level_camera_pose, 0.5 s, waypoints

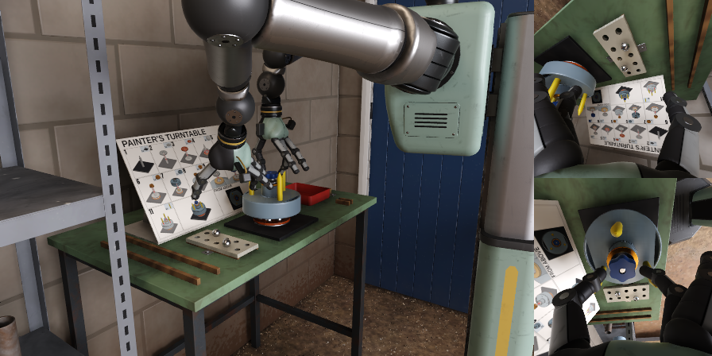R 10 255 1166, 0 100 0, 76 0 -64, 48, tips 0 -34 145, 23 102 130, 0 32 147, -23 102 129. L -101 255 944, -16 85 50, -93 4 -38, 122, tips 0 71 145, 23 -102 129, 0 -69 147, -23 -102 129. Base. Camera 425, 0 24 97, 100 1 0
R502564541500600500576500436048t500500500i500500500m500500500r500500500 L475564486484585550407504462122t500500500i500500500m500500500r500500500 B500500500

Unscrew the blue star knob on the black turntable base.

R502564541500600500471500404049t500499500m500501500r500499501 Lt500499500 B499500500
